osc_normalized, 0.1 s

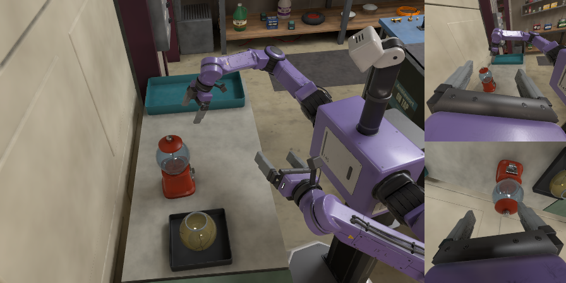R 515 -433 370, 42 -12 -90, -17 96 -21, 94. L 413 78 558, 7 -99 -7, -92 -4 -38, 94. Base. Camera 735 632 1222, -19 -70 -69, -95 32 -6

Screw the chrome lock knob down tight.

done
